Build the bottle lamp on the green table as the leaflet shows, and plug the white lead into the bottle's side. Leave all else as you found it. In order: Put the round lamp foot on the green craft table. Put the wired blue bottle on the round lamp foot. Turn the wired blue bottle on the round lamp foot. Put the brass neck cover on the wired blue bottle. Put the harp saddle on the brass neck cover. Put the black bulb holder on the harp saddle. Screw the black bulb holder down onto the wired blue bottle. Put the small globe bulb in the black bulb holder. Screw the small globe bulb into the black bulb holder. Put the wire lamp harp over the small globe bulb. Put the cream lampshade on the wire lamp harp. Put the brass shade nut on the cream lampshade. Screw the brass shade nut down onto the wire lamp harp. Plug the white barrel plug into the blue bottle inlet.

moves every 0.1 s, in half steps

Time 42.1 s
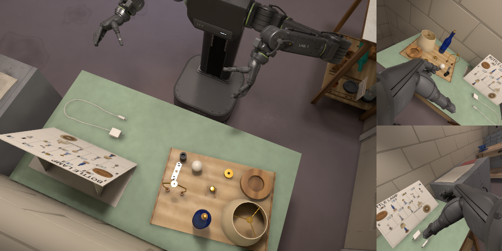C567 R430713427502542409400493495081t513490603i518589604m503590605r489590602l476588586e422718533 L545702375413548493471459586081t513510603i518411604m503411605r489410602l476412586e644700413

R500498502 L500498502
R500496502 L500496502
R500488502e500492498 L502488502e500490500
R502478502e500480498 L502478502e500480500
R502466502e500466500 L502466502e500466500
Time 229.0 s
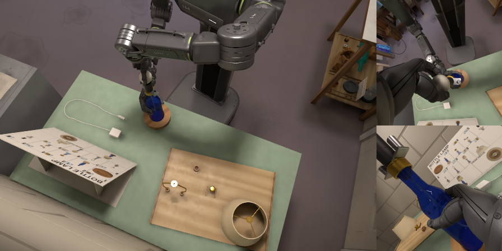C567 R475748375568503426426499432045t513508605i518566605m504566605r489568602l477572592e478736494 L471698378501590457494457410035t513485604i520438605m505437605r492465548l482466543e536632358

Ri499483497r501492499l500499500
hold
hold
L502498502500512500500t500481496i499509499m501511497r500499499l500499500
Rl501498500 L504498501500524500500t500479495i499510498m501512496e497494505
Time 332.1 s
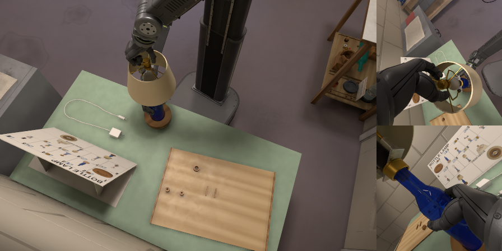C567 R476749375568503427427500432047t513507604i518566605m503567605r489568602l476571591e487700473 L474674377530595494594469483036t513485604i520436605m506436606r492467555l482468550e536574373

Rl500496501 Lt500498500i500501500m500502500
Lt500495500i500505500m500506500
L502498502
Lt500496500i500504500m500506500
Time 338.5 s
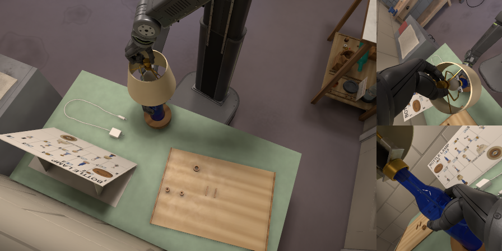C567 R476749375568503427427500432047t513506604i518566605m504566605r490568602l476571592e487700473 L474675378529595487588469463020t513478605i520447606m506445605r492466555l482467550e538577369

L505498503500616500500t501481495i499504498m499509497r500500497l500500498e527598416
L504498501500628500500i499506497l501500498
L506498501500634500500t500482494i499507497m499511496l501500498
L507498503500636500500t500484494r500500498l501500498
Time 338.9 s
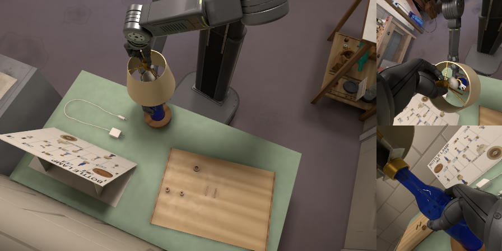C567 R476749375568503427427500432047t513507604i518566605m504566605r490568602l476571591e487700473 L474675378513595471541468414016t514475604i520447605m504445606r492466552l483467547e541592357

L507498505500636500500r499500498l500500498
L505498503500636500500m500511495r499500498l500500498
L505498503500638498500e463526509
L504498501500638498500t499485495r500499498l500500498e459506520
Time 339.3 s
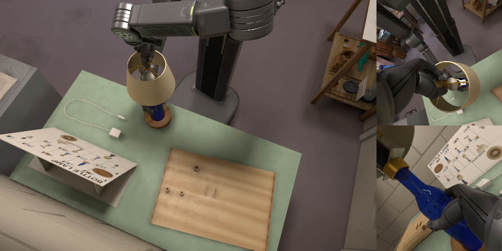C567 R476749375568503427427500432047t513507604i518566605m504566605r490568602l476571591e487700473 L474675378489595470468468411016t514475604i520448604m504445606r491466550l482467545e537600355

L504496501500636498500e457478532
L504496501500624498500e462464537
Rt499517499m500496499l501496501 L504496501500606498500
L504496501500570498500t499484495r500499499l500499499e482480522
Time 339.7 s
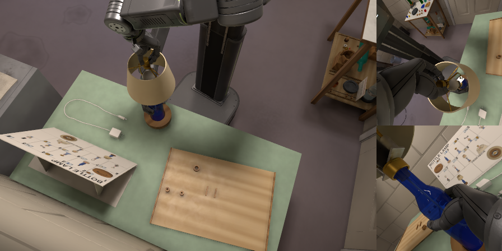C567 R476749375568503427427500432047t513507604i518566605m504566605r490568602l477571592e487700473 L474675378473595483419469451016t514475604i520448604m504445606r492465549l482467544e531597360

Lt498487496i499505499m501510496
Rl500497500 L504496499500514500500t498490497i499504499m501508497r500499499
Lr500499499l500499500
L502498502t498489497
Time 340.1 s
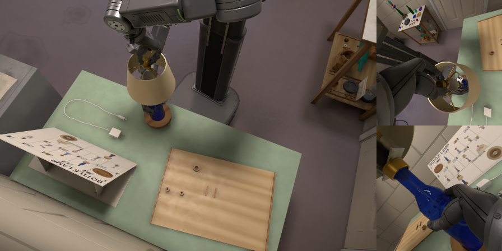C567 R476749375568503427427500432047t513507604i518566605m504566605r490568602l477571591e487700473 L474675378472595486414469460017t513476604i520448605m506445606r492464547l482466543e530596362

Ll500499500
L501498504500506500500t499484495i499506498m499511495
L502496502500516500500t500483494e494486511
L502496502500520500500i499506498
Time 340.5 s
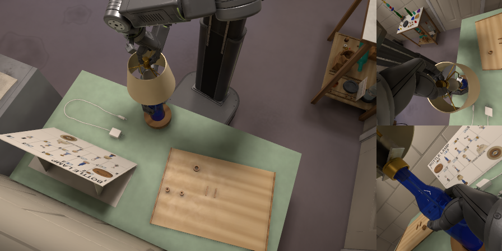C567 R476749375568503427427500432047t513507604i518566605m504566605r490568602l477571591e487700473 L474675378471595488412469464016t513475604i520448604m505445606r492464547l482465543e530595362

L502496502498516500500m500512495
hold
hold
hold
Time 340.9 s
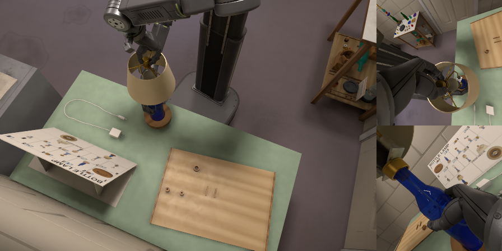C567 R476749375568503427427500432047t513507604i518566605m504566605r490568602l477571591e487700473 L474675378471595489410469469016t513475604i520448604m506445606r492464547l482465543e529594363

hold
hold
hold
L503494504
hold
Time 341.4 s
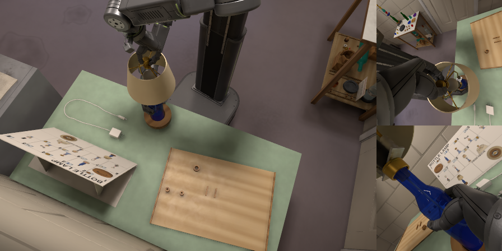C567 R476749375568503427427500432047t513507604i518566605m504566605r490568602l477571591e487700473 L474675378471595489410469469016t513475604i520448604m506445606r492464547l482465543e529594363

hold
Lt500492498i499503499m499506498
Lt500500499i500501500m500501500
Rt500517499r499497500l500496501 Lt500501500i500499500m500499500
Lt500501500i500498500m500499500
Lt500501500i500498500m500498499
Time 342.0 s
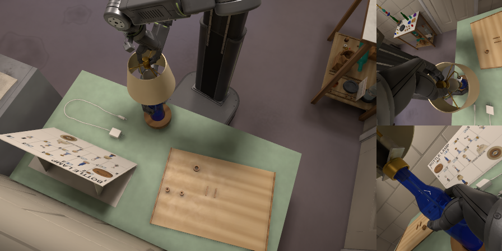C567 R476749375568503427427500432047t513507604i518566605m504566605r489568602l476571592e487700473 L474674378471595489410469469020t513477604i520446605m506442607r492464547l482465543e529593363

Lt500502500i500497500m500498499
Lt500508500i500492500m500492499r500502502l500500501
Lt500509500i500492500m500494499r500502503l501502504
Lt500506500r500502504l500501503
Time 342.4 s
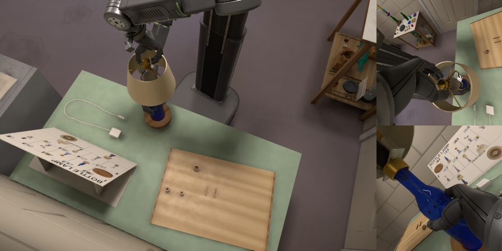C567 R476749375568503427427500432047t513507604i518566605m503566605r489568602l476571592e487700473 L474674378471595489410469469035t513485604i520438605m506436605r492466550l482466545e529593363

Lt500502500r500501505
L502498502500482500500i500498500l500500501
L501498504500452500500r500500503l500500501e502496500
L501498504500416502500l500500501
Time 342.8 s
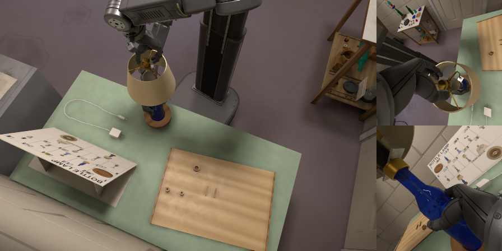C567 R476749375568503427427500432047t513507604i518566605m503566605r489568602l476571592e487700473 L474674378473595484416468456037t513486604i520436605m506436605r492466554l482466547e529593363

L499500504500388502500r500500502l500500501
L499500504500368502500l500500501e529506479
L497498505502360502500l501501503e539520467
L496498503502358502500e549534457
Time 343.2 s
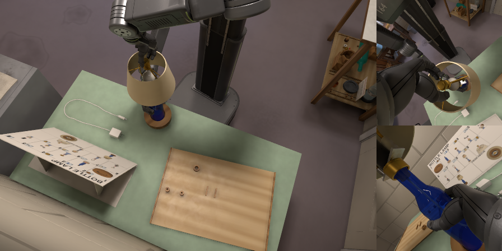C567 R476749375568503427427500432047t513507604i518566605m503566605r489568602l476571592e487700473 L474674378489595469468468411037t513486604i520436605m506436605r492467556l482467549e533593361

L496498501502356502500e548520465
L498500500502356502500
L498498500500356502500
L496498503500364502500e523452512
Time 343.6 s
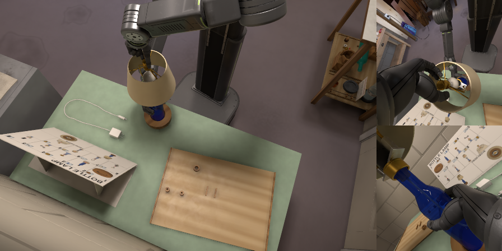C567 R476749375568503427427500432047t513507604i518566605m503566605r489568602l476570592e487700473 L474674378511595470536468412037t513486604i520436605m506436605r492467556l482467550e540593357

L496498503500376502500
L498498502502406502500
Rr501497500l500498500 L500498500502444502500
hold
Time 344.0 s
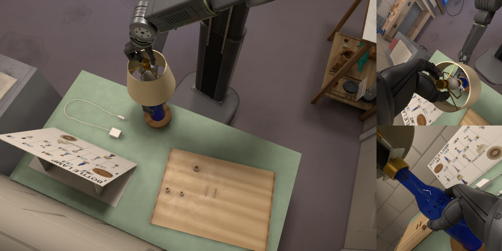C567 R476749375568503427427500432047t513507604i518566605m503566605r489568602l476571592e487700473 L474674378525595482578469446037t513486604i520436605m506436605r492467556l482467550e541585361

L500498500500492500500
Rt499517499l500497501
hold
Lt500498500i500502500m500502500
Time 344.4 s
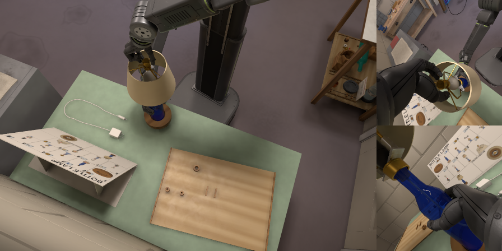C567 R476749375568503427427500432047t513507604i518566605m503566605r490568602l476571592e486700473 L474674378526595483580469449037t513486604i520436605m506436605r492467556l482467550e541584361

L500502502t500495500i500504500m500504500
L498504502m500504500
Lt500496500i500504500m500504500
Rl500498500 Lt500496500i500504500m500504500
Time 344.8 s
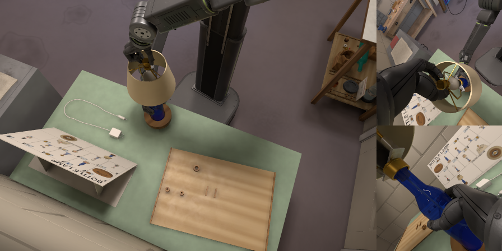C567 R476749375568503427427500432047t513507604i518566605m503566605r490568602l476571592e487700473 L474675378526595483580469449028t513481604i520440605m506440605r492467556l482467550e541584361

Lm500504500
Lt500497500i500503500m500504500
L500500502500502500500t500497500i500503500m500504500
Lt500496500i500503500m500504500
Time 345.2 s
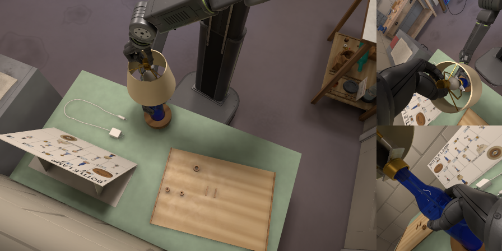C567 R476749375568503427427500432047t513507604i518566605m503566605r490568602l476571592e487700473 L474675378526595482580469449021t513478604i520444605m506444605r492467556l482467550e541585361

Lt500501500i500503500m500499500
Li500503501
Li500504501
L502498502i500505500
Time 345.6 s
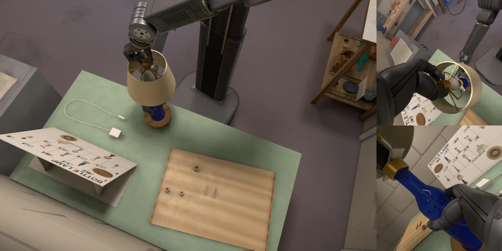C567 R476749375568503427427500432047t513507604i518566605m503566605r490568602l476571592e486700473 L474675378526595482580469449022t513480605i520447606m506443605r492467556l482467550e540585361

Lt500499500i500503499
Lt500492499i499503499m499503500r500500499l500500499
Rt499517499l501497501 Lt501489498i499504499m499504499r500500497l500500498
Ll501500498
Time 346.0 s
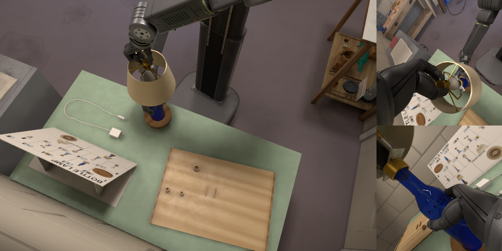C567 R476749375568503427427500432047t513507604i518566605m503566605r490568602l477571592e487700473 L474675378526595482580469449019t513477604i520447606m505445605r492467554l482467549e541585361

L500500502t501491498i499507498m500504499l501500498
Rl500498500 Lt501490497i499509497m500505498r500500498l501500498
Lt501488497m500506498r500500498l500500498
Lr500500498l500500498
Lr500500498l500500498
Lr500500498
hold
L500500502500510500500t502483495i498510497m500507498r500499498l500499499
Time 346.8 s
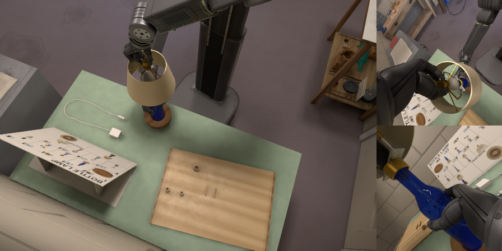C567 R476749375568503427427500432047t513507604i518566605m503566605r490568602l477571592e487700473 L474675378526595482580469449017t513477604i520448606m505446605r492467550l482467545e540585361

L502500502500526500500t502482494i498511496m500507497l500499499
L502500502500540500500t502481494i498512496m500508497l500499499
L502498502500548500500r499499499l500499499
L502498502500550500500
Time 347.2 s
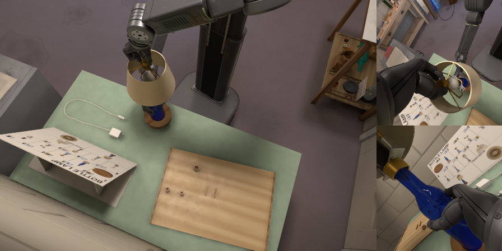C567 R476749375568503427427500432047t513507604i518566605m503566605r490568602l477571592e487700473 L474675378522595478569468435016t513476604i521449606m505446605r492466548l482466544e541589359

L503498504500550500500
L503498504500550500500
L503498504500550500500
L503498504500550500500r500499499l500499499
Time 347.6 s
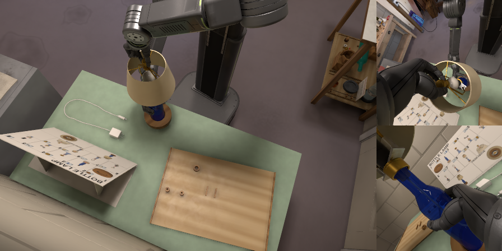C567 R476749375568503427427500432047t513507604i518566605m503566605r490568602l477571592e487700473 L474675378515595472547468418015t513476604i521449606m505446605r491465548l482466543e541594356

L503498504500550500500
L503498504500542500500
hold
L500498502500512500500
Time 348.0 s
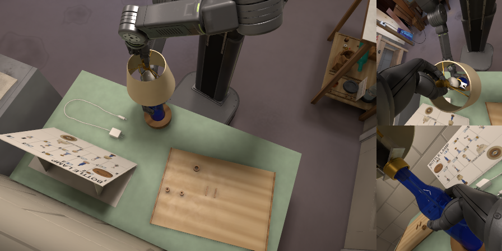C567 R476749375568503427427500432047t513507604i518566605m503566605r490568602l477571592e487700473 L474675378508595469526468409015t513476604i521449606m505446605r491464547l482465542e540597355

hold
hold
hold
L503498504500516500500
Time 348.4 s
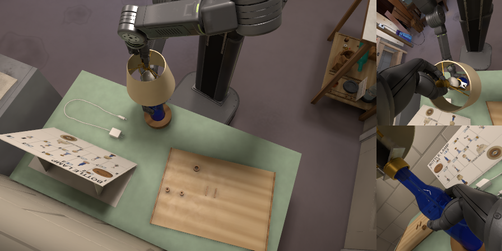C567 R476749375568503427427500432047t513507604i518566605m503566605r490568602l477571592e487700473 L474675378508595469524468408015t513476604i521449606m505446605r491464547l482465542e540597355

L503498504500530500500
L503498504502542500500
L502498502502544500500
L502498502500532500500
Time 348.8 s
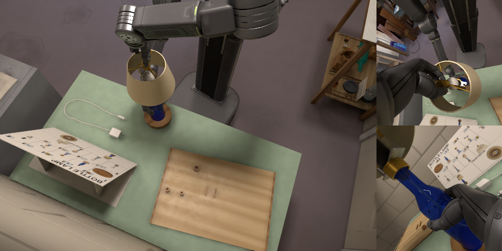C567 R476749375568503427427500432047t513507604i518566605m503566605r490568602l477571592e487700473 L474675378502595468509468406015t513476604i521449606m505446605r491464547l482465542e539600355

hold
hold
hold
Lt501481493i497512495m500509496r500499500
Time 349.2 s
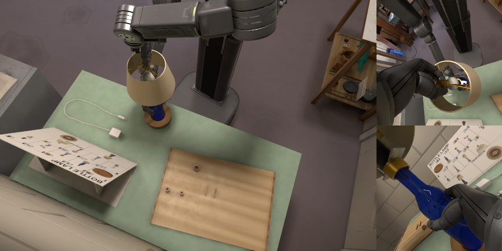C567 R476749375568503427427500432047t513507604i518566605m503566605r490568602l477571592e487700473 L474675378499595468499468405015t514476604i521449606m505446605r491464547l482465542e538600355

Lt501478493i497514495m500510496
L502498502500508500500t501482495i497512496m500508497
L503498504500522500500t500483495i498509497m499510496
L503498504500532498500
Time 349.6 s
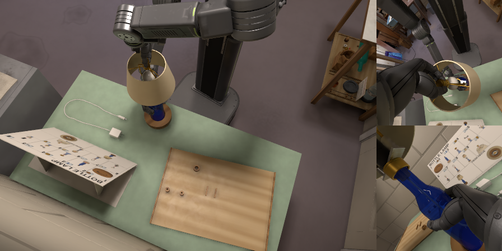C567 R476749375568503427427500432047t513507604i518566605m503566605r490568602l477571592e487700473 L474675378497595468492468406013t514474604i520451605m505445605r492464547l482465542e538600355

L503498504500540498500
L502496502500542500500
L502496502500542500500
L502496502502536500500
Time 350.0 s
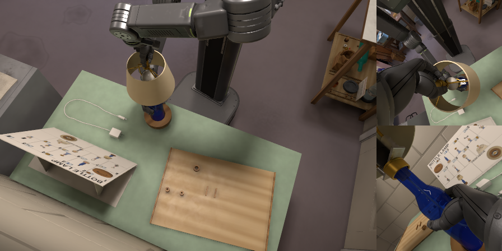C567 R476749375568503427427500432047t513507604i518566605m503566605r490568602l477571592e487700473 L474675378490595469471468410013t514474604i521450606m505446605r492464547l482465542e536602355

hold
Lt500483494i497511496
L503496504t500481493i497512495m500511495
Lt500479491i497514494m500512494
Lt501478491m500513494
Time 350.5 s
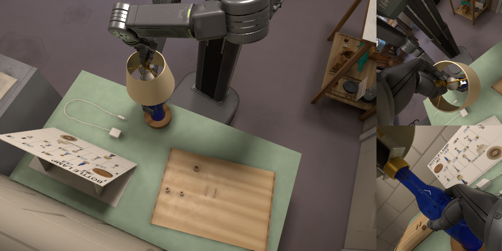C567 R476749375568503427427500432047t513507604i518566605m504566605r490568602l477571592e487700473 L474675378488595471464469412012t514473604i520450606m505446605r492464547l482465542e536603355

Lt501478491
hold
hold
L503494504
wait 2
Lt500488496i499508497m500507497
Lt500501500i500501500m500501500
Li500499500m500499500
Lt500501500i499499500m500499500
Lt500501499i499499499m500498499
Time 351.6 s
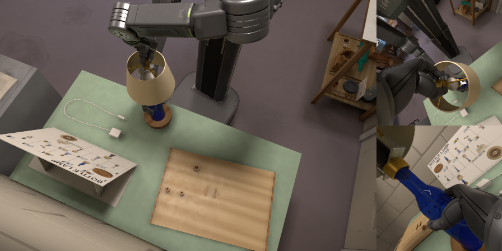C567 R476749375568503427427500432047t513507604i518566605m504566605r490568602l477571592e487700473 L474675378488595471464469412017t514476604i520448606m505443606r492464547l482465542e536603355

Lt500502499i499498499m500498499
Lt499509500i500489499m500492499r500502502l500501503
Lt499512500i500485499m500490499r500501503
Lt499509501i500489500m500494500r500502506l501502505
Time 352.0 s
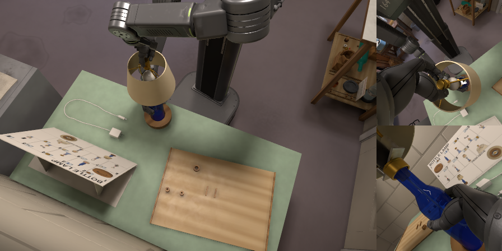C567 R476749375568503427427500432047t513507604i518566605m504566605r490568602l477571592e487700473 L474675378488595471464469412033t513483604i520439605m505436605r492465549l481465544e536603355

Lt500503500i500497500m501499500r500500504l500501502
L500500502498486500500t500499501r500500502l501502503
L500498502498460500500r500500502
L498498502500430500500i500501500l501501502
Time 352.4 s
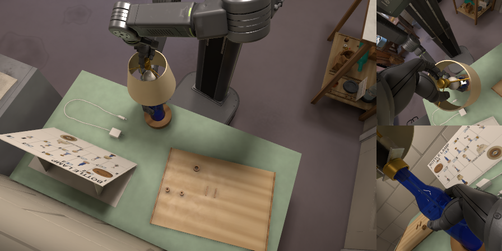C567 R476749375568503427427500432047t513507604i518566605m504566605r490568602l477571592e487700473 L474675378489595470468468411038t513486604i520435605m506435605r492465552l482467548e536602355

L498498502500406500500
L498498502500390502500r500500502
L496498501500384502500l500499501
L496498501500388502500
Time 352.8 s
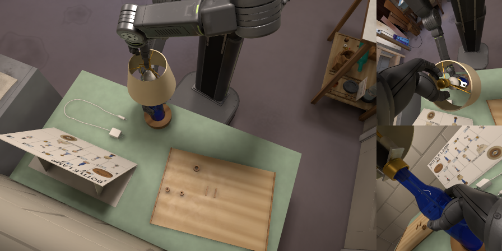C567 R476749375568503427427500432047t513507604i518566605m504566605r490568602l477571591e487700473 L474675378506595468518468407037t513485605i520436605m506435605r492466555l482468549e540597355

L498498500502398502500
Rt499517499m500495498l500497501 L498498500502422502500
L500500502500452502500
L500500502
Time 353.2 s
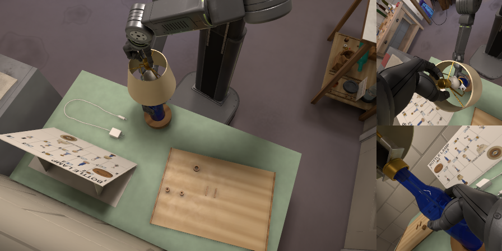C567 R476749375568503427427500432047t513507604i518566605m503566605r490568602l476571592e487700473 L474675378521595477566469431037t513485605i520436605m506435605r492466556l482467550e542591357

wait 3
Rl500498500
hold
L500500502
L500502502
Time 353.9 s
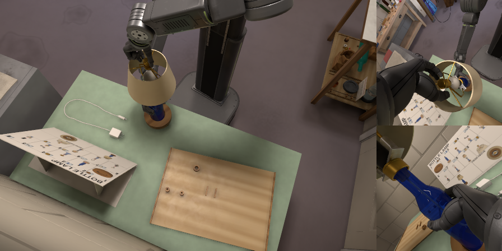C567 R476749375568503427427500432047t512507604i518566605m503566605r490568602l476571592e487700473 L474675378521595477568469434037t513485605i520436605m506435605r492466556l482467550e542590358

hold
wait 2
L501498504t500496499i500502500m500502500
L503496504t500494499i500504500m500504500
Li500504500m500504500
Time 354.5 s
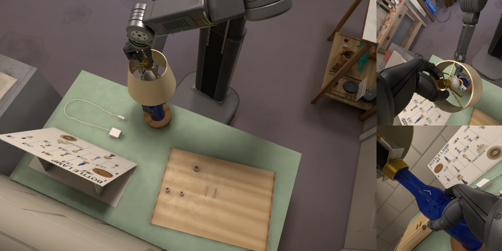C567 R476749375568503427427500432047t512507604i518566605m503566605r490568602l476571592e487700473 L474675378521595477568469433032t513482604i520437605m506437605r492466556l482467550e542590358

Lt500496500i500504500m500504500
Rt501517499r499497499l500497501 L500498502500502500500i500504500m500504500
Lt500498500i500504500m500504500
L500500502t500497500i500504500m500504500
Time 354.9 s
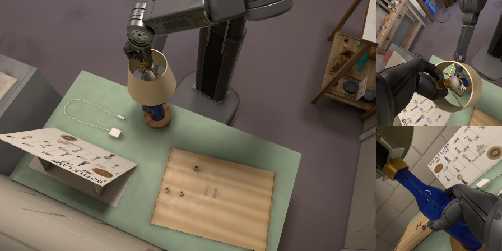C567 R476749375568503427427500432047t513507604i518566605m503566605r489568602l476571592e487700473 L474675378521595477567469433024t513479604i520442605m506442605r492466556l482467550e542590358

L500500502500502500500t500497500i500504500m500504500
Rm501496499l500499500 Lt500499500i500504500m500504500
Li501500500m499500500
Lt500493498i500502499m500502499r500500499l500500499
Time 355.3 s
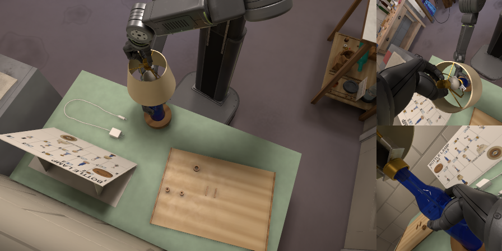C567 R476749375568503427427500432047t513507604i518566605m504567605r489568602l476572592e487700473 L474675378521595477567469432021t513479604i520445605m505444605r492466556l482467550e542590357

Lt501485496i499505498m500505498r500500497l500500498
Lt501482495i498508498m500508497
Ll501500498
L503498504500508500500t502479492i498511496m499511495r500500498l501499498
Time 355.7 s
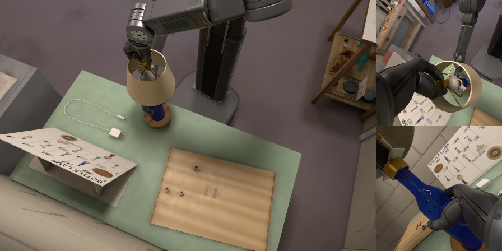C567 R476749375568503427427500432047t513507604i518566605m504567605r489568602l476572592e487700473 L474675378521595477567469432018t513475604i520445605m505444605r492466553l482467548e542590357

L503498504500522500500t502478491i499512496m499512495r500500498
L503498504500534500500t503476491i499513496m499513495r500500498l500500498
L503498504500542500500t502477491m500513495r500500498l500500498
L503498504500544500500
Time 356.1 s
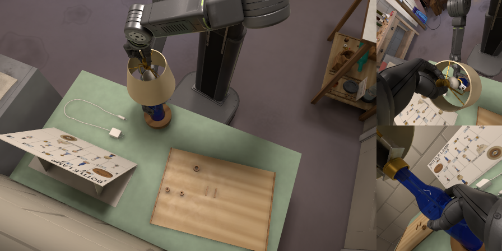C567 R476749375568503427427500432047t513507604i518566605m504567605r489568602l476572592e487700473 L474675378517595473553469421015t515474604i521447605m505445605r492466550l482466545e542593356

L503498504500544500500m500514494r500500498l500500498
L503498504500544498500
L503496504500544498500t499481493m500512495r500499498l500499499
L503496504500538500500t499478491i497513495m500513494l500499499
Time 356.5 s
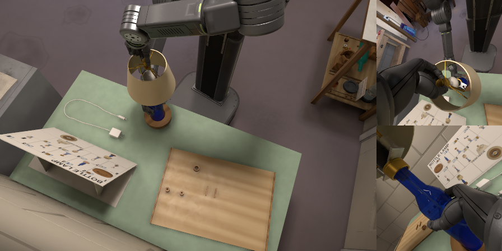C567 R476749375568503427427500432047t513507604i518566605m504567605r489568602l476572592e487700473 L474675378510595470531468410015t516474604i521446605m505445605r492465548l482466544e541597355

hold
hold
Lt498478491r499499499
hold
Rt500517499m499496499r501497500l500497500
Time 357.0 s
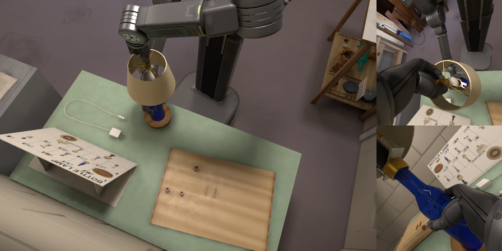C567 R476749375568503427426500432047t513507604i518566605m504567605r489568602l476572592e487700473 L474675378507595469525468409015t515474604i520446605m505445605r491464547l482465543e540598355

R500498502500500500500 L502498502
Lt497478491
hold
Rl500496501 L501498504
L501498504
Rt500510500i500496500m500497500r500498500l500498500 Lt498487496i499508498m500508497
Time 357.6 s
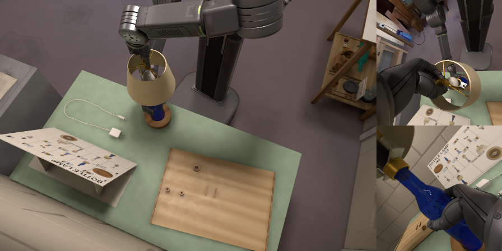C567 R476749375568503426426500432047t513507604i518566605m503567605r490568602l476571592e487700473 L474675378507595469525468409015t515474604i520446605m505445605r491464547l482465543e540598355

Rt500502500i500499500m500499500r500499500l500500499 Lt500498500i500501500m500501500
Rt500499500i500501500m500501500r500501500l500501500 Lt500501500i500499500m500499500
Rt500499500i500501500m500502500r500502500 Lt500501500i500499500m500499500
Rt500499500i500502500m500502500r500503500l500502500 Lt500501500i500498500m500498500
Rt500498500i500502500m500503500r500503500l500503500 Lt500502500i500498500m500498500
